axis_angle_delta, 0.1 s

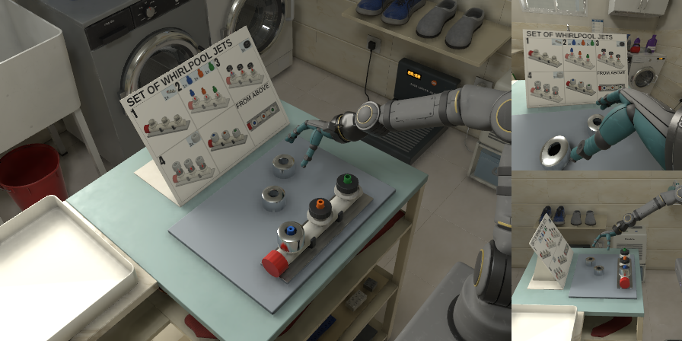R 594 -83 976, 32 58 -75, 87 -49 -1, 81, tips 13 -8 104, 18 87 105, 4 87 105. Base. Camera -15 642 1849, 51 -49 -70, -73 -68 -6

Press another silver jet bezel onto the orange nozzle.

position: 3.5 -4.5 -2.2; rotation: -0.08 -0.06 -0.99 5.0; thumb: 0.0 -0.1 0.0; index: 0.0 0.1 0.0; middle: 0.0 0.0 0.0
